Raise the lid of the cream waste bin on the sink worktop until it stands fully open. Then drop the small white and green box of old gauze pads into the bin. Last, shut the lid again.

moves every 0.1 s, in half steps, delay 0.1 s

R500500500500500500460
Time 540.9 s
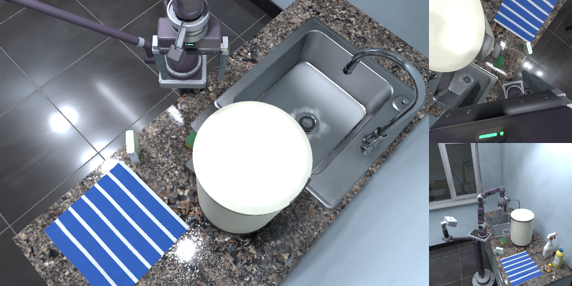C569 R490666349500600500400500500110e480625405

R498502496493494499460
R496504491484486494460
R493504486476478491460
R492502484472476491460
R492502484472476491460
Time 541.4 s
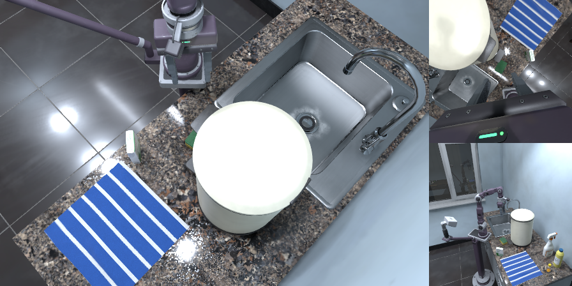C569 R489667346507598484401504485027e479625412

R493502486472476491463
R493502486472476491500
R493502486472478491500
R493502486472478491500
R495500485472476491500
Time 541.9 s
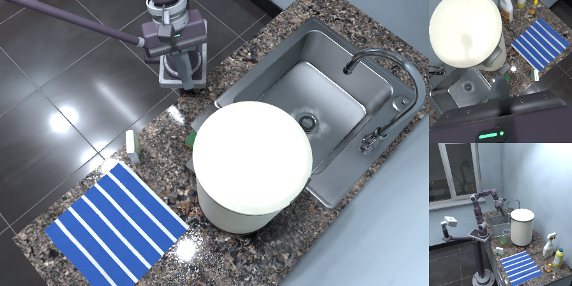C569 R487668343518592466406506466000e477627424

R495500485472476491500
R495500485472476491500
R494502487472478491500
R495500489473478490500
R495500489477480493500
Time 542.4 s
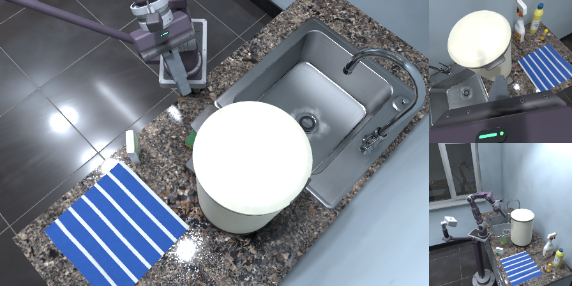C569 R486668339534580451415503447000e473629432

R496500491482484495500
R497500495488490497500
hold
hold
R502502499
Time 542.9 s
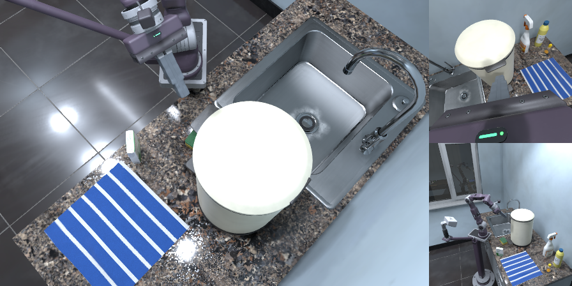C569 R486668338540574446420500440000e470629433

R508516494
R514532487
R524550480
R528558476
R533556471
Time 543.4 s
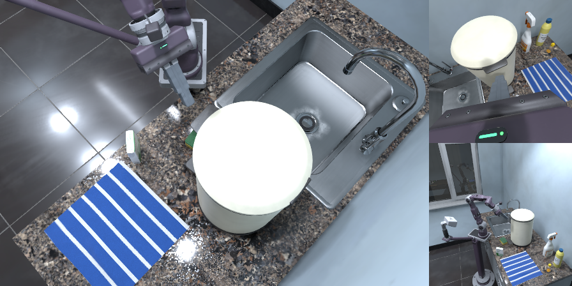C569 R491678333540574446420500440000e471629431

R533540471
R527512478
R518486487
R508456494496500497500
R506434495493500494500
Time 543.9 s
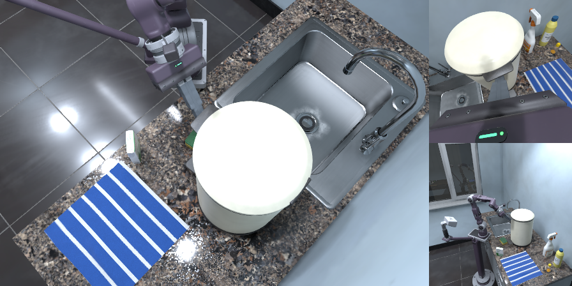C569 R495678330540574446420500440000e472627427

R509412491489500492500
R514398487487500491500
R522390481483500488500
R529388473482500486500
R539388466482500486500
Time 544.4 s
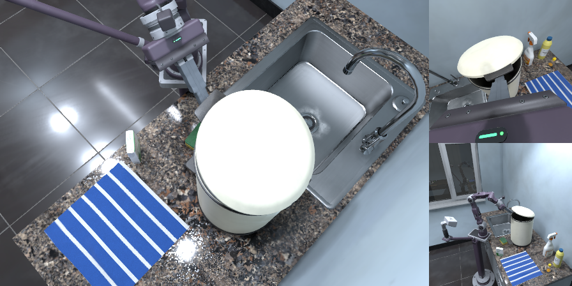C569 R500651325546564438420500440000e472627426

R547392460482500486500
R556398454482500486500
R561406447482500486500
R568414442481500487500
R572420437481500487500
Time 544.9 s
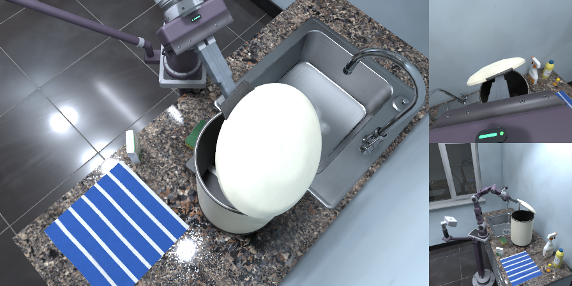C569 R513630315551552431420500440000e476625415

R579430434481500487500
R582440430482500484500
R586452429482498484500
R587460426482498486500
R583472432483500488500
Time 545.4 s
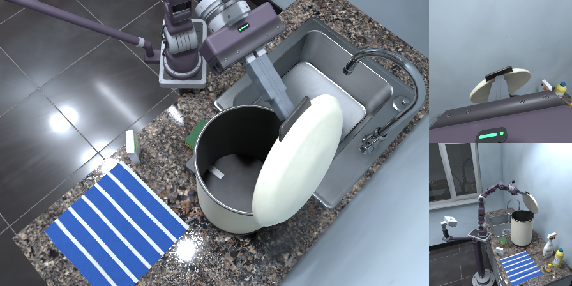C569 R532616298556537426420500440000e483626398

R577480437484500490500
R562490449487500491500
R548494457489500492500
R535498470492500493500
R524498480
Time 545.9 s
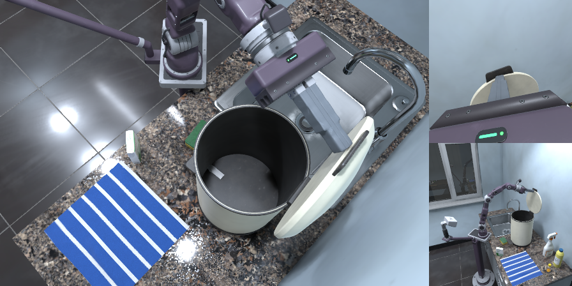C569 R547614286558526422420500440000e490629388

R513500490
hold
hold
hold
R479508517504502503500
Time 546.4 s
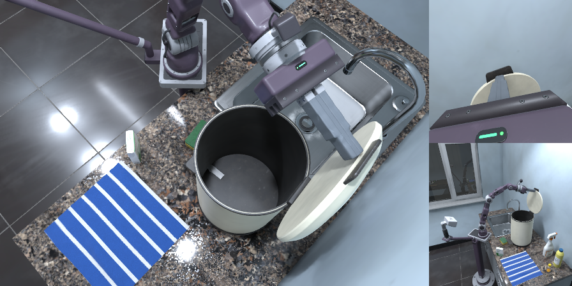C569 R548614285558525422420500440000e491629387

R458518533509502505500
R439528544516504506500
R429540547521506508540
R419554545523508511540
R414566543526508512540
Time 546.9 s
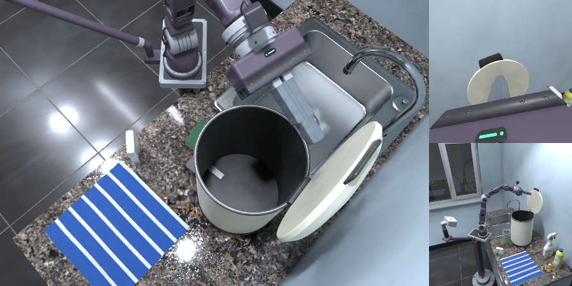C569 R532623296552539424417503444000e483626398

R411572542526508512540
R410574543527508511540
R410574543527506511540
R409574541526506512527
R409574541526508512500
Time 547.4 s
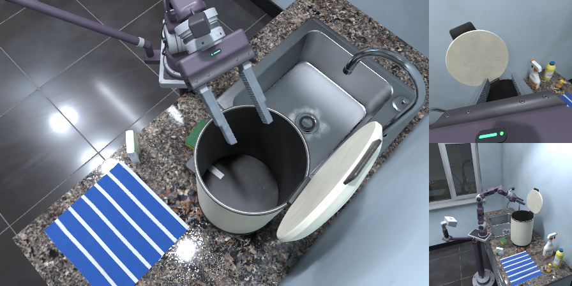C569 R509641306544558431413506450066e478625408

R410574543527508514500
R410574543528508513500
R410574543528508513500
R410574543527508511500
R408574544526508512500
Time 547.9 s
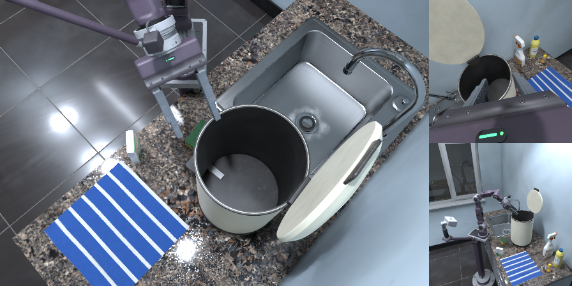C569 R490657315535573441410508457066e476625413

R408572544526508512500
R408572544527508514500
R408572544528508513500
R408572544528508513500
R410576543528508513500
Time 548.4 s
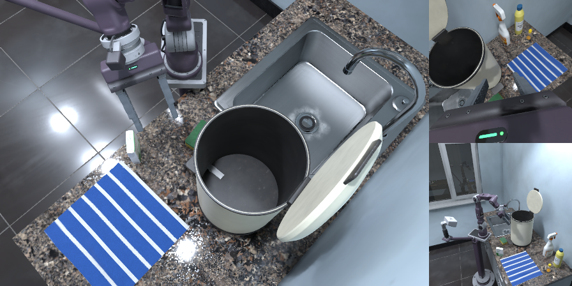C569 R467674325524587456407508464066e476625411

R416578542526508512500
R421586539528508513500
R429594536528510513500
R439600531529510515500
R448606527529508515500
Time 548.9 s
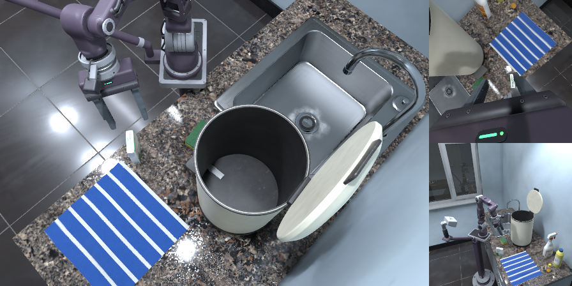C569 R448698335511597477404505473066e475626402

R461608521528508513500
R473608517526508512500
R484596512523508511500
R490586507519506511500
R495568504515504508500
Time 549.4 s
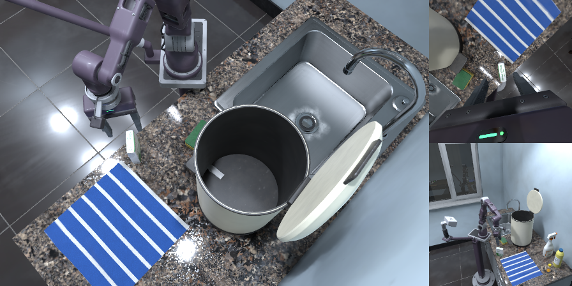C569 R443723338502600496402501480066e475628387

R499552503512502506500
R498530501506502504500
hold
R500500500
hold
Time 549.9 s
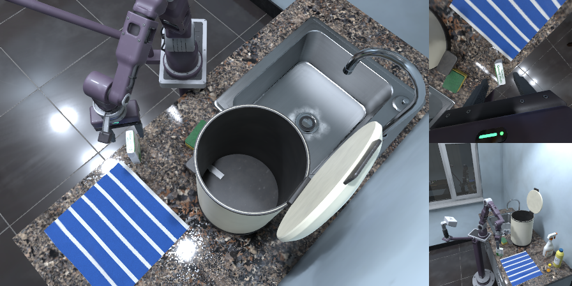C569 R443728338500600500402500481066e476630381

hold
R499520498500506500500
R499540498500512500500
R499558498500512500500
R501560497500508500500
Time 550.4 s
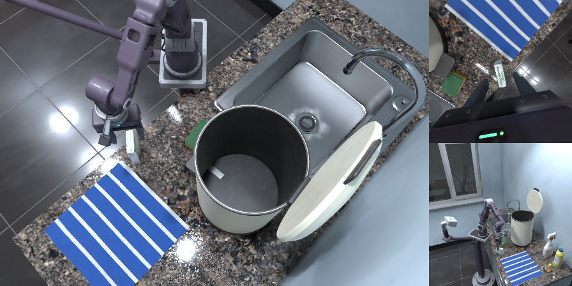C569 R443734338500600500401500487066e475632377

R501562497e501520455
R500558500500502500460
R498548501498500501460
R500534500498500501460
R500520500500500500460
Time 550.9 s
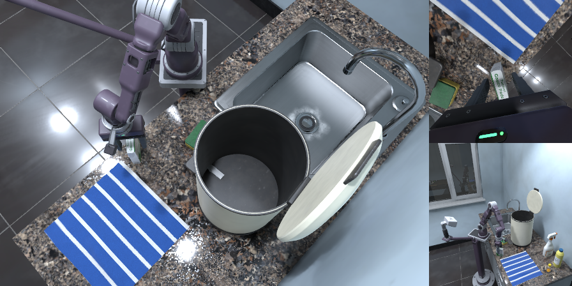C569 R443747338500600500401500488039e474636368

hold
hold
hold
R500502500500500500492
hold
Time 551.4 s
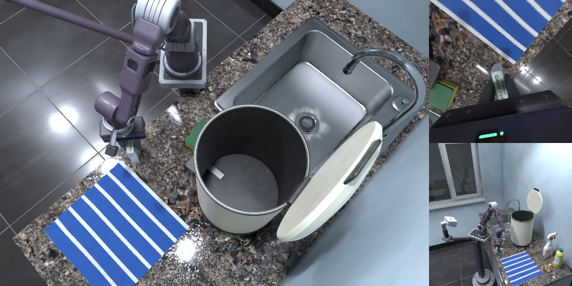C569 R443748338500600500401500488025e474637367

hold
R500478500501500502504
R502450499
R507424497497498499500
R516412492495498498500
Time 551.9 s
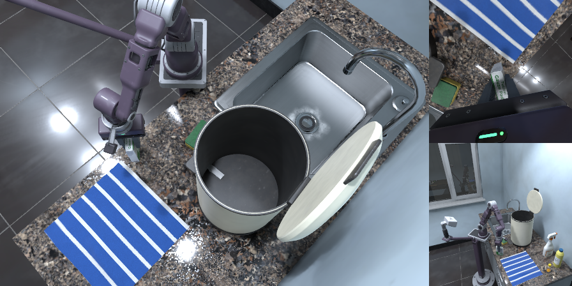C569 R443740338500600500401500488025e476634373

R527398487490498498500
R538392482488498497500
R543388480488496497500
R545390479487496495500
R545390479487496495500
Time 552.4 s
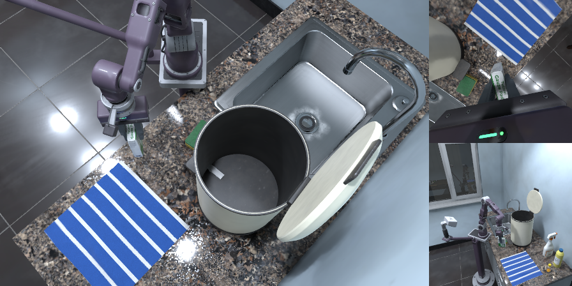C569 R453711333502599488401500485025e478627393

R545388479485496496500
R545388479485496496500
R547386478485496496500
R547386478485496496500
R547386478485496496500
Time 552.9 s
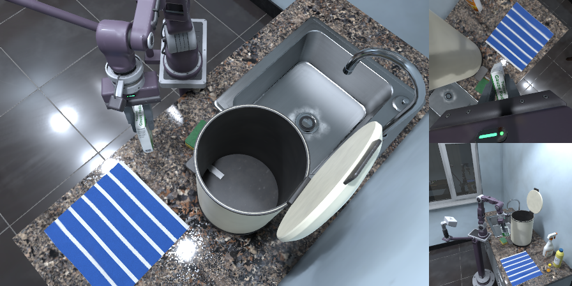C569 R464684328505597476402500482025e477626403

R548386480485496496500
R550390479485496496500
R557394475485494496500
R566402471484494494500
R582418468482496495500
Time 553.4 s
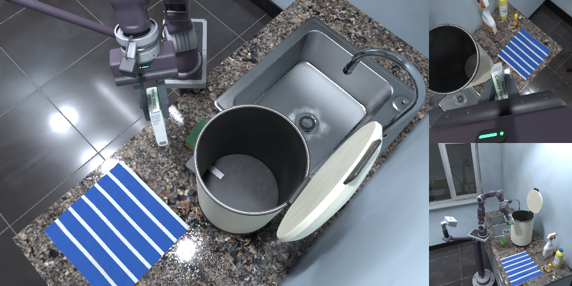C569 R478658322508593465402500479025e479626400

R597438463482496495500
R610458461482496495500
R616478461484494494500
R619494462482494495500
R616506461482494495500
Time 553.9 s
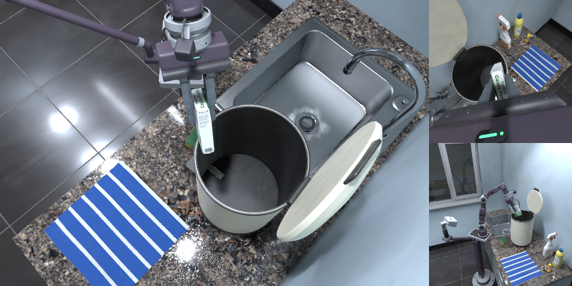C569 R504651313512587453403500475025e484627396

R604528467485496496500
R587550472489496496500
R561568480
R540574486
R523568493
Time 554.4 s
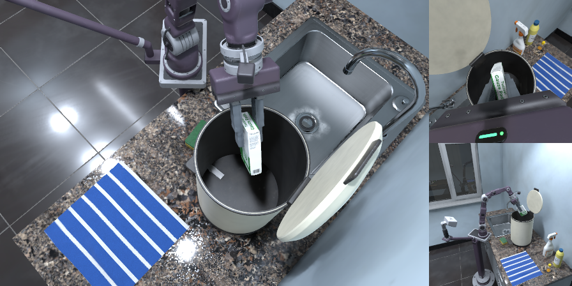C569 R521665307514584448404500473025e487627397

R513554498
R504532500
hold
hold
hold
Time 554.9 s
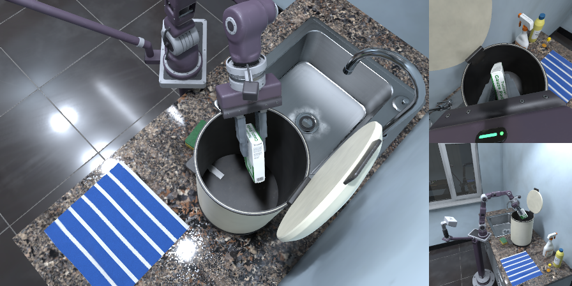C569 R522670307515584448404500473025e486626398

R500500500500500500517
hold
hold
hold
hold
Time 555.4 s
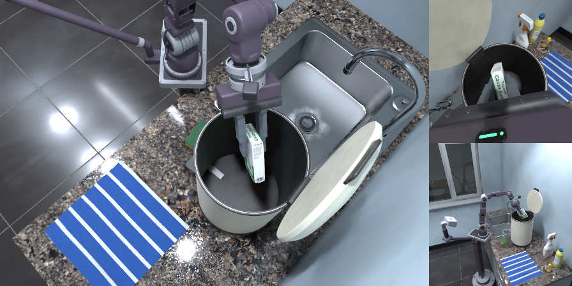C569 R522671307515584448404500473042e486626398

hold
hold
hold
hold
hold
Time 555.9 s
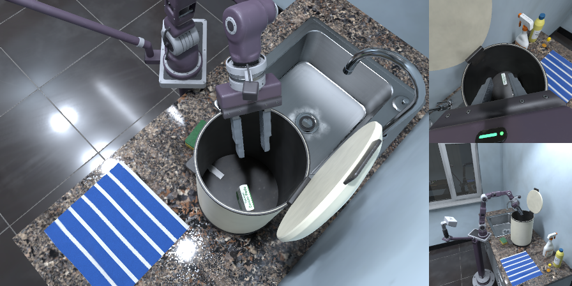C569 R522671307515584448404500473042e486626398

R498480501493502499540
R499460503483502497540
R514444507475504494540
R531438510470504492540
R553434508465504492540
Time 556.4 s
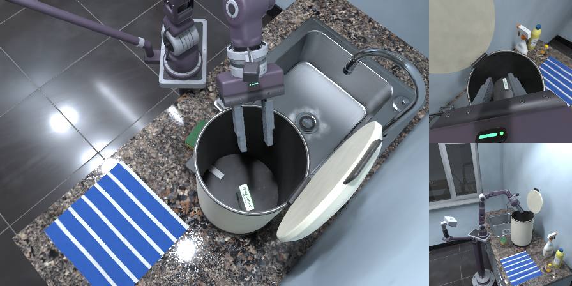C569 R524661308516575436403500476063e483626404

R570436509463504493540
R579438509463504493528
R584438509463504491500
R582438510463504491500
R582440510461502492500
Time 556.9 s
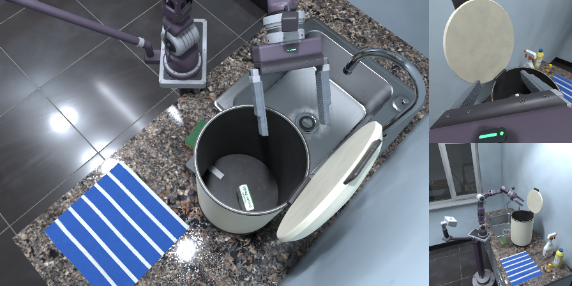C569 R544644311516548414402499481110e484626406

R575444509463502493500
R568450508468502493500
R554458506474502492500
R540468505480502494500
R524480504488500497500
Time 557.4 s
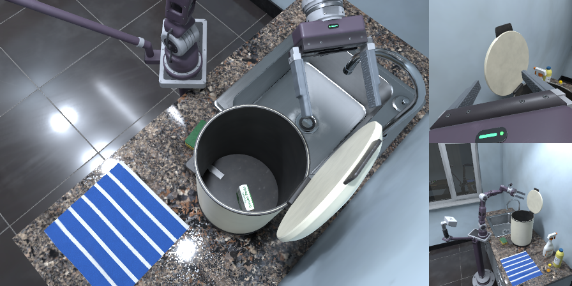C569 R557634313516528406401500483110e490626402

hold
hold
R499500498
hold
R502504486
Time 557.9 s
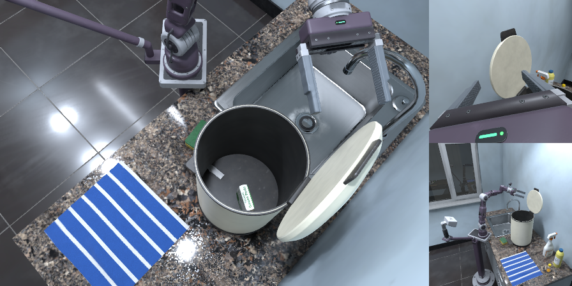C569 R559633313517526405402500483110e490627402

R506510466
R509514445
R512518432
R510518433
R508516443
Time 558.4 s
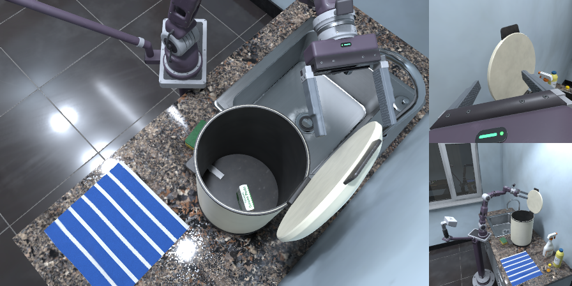C569 R561636300517526405402500483110e496628396

R499510461
R485506478
R471504500
R462506518
R457508536504500500500
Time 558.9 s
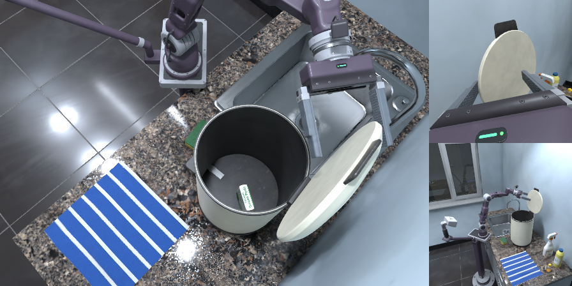C569 R556638297517526405402500482110e494628396

R450510548510500502500
R443506562517498503500
R440498575522494505500
R438492580525490506500
R435494577525486506500
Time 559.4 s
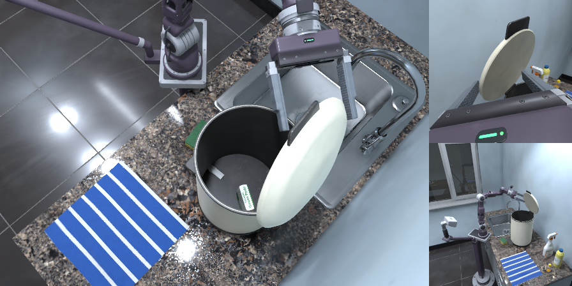C569 R542638314521540411403500477110e480625409

R431498574523480507500
R426506573523474507500
R423522572524470509500
R423542567525468510500
R426560559526468512500e437518534
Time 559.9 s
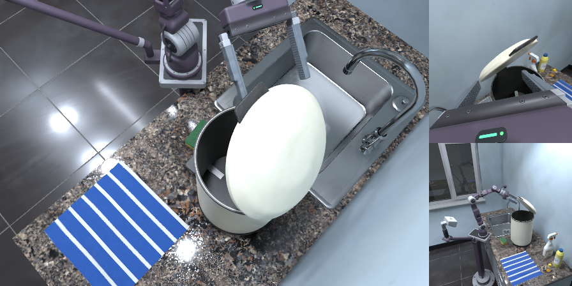C569 R525642329535555424409500458110e461628423

R428576549525468515500e451518528
R436586539522472514500e460516523
R445598533519478511500
R458596524513486509500
R470590516
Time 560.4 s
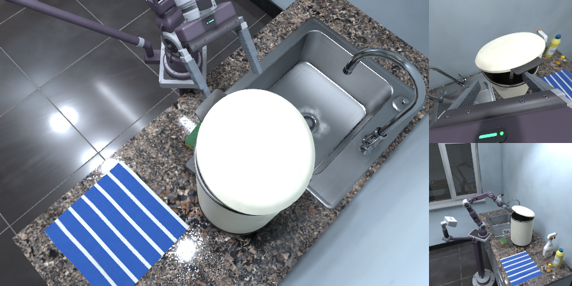C569 R510665339544569443421500439110e450633429

R482576509504498505500
R489560505504498503500
R493542503
R496528502
R498516501
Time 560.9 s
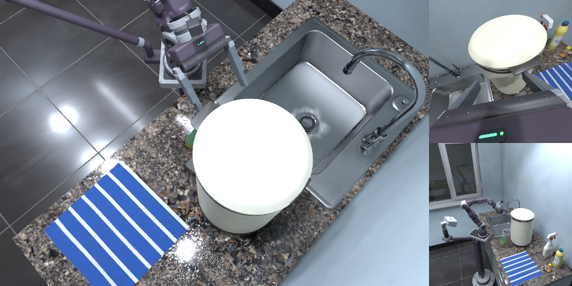C569 R507677340544570444422500438110e447634431

R500512500
R500508500
R500508500
R500508500
R502508499
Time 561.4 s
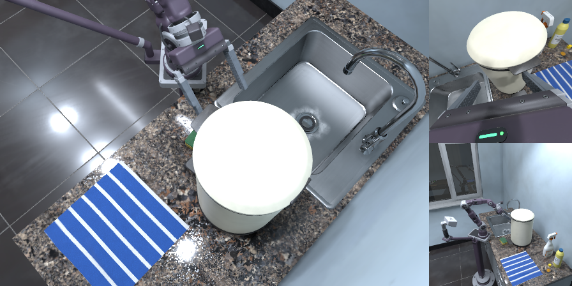C569 R507679340544571445421500438110e447634431

R502508499
R500510500
R500508500
R500504500
hold
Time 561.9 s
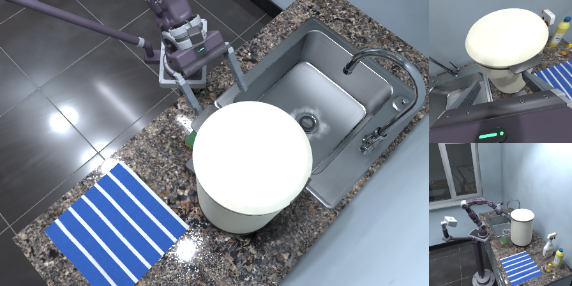C569 R508681339544571444422500438110e448634431

hold
R485488511
R470476525
R457464536
R453460540
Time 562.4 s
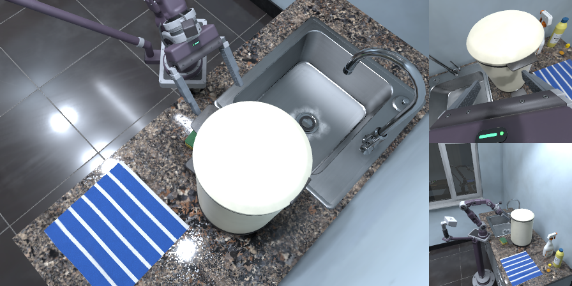C569 R503677343544570444422500438110e443637435

R454462539
R461468534
R476480520
hold
hold
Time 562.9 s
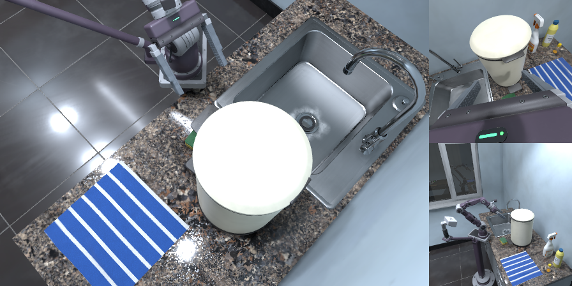C569 R495671350544570444422500438110e438642440

R500500500
hold
hold
hold
hold
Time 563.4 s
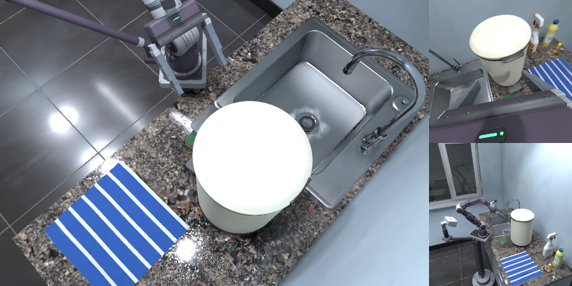C569 R495671350544571444422500438110e438642440

hold
hold
hold
hold
hold
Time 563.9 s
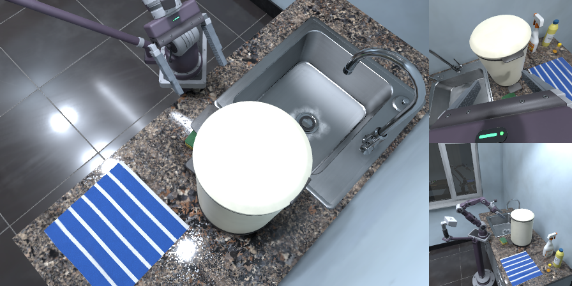C569 R495671350544571444422500438110e438642440

hold
hold
hold
hold
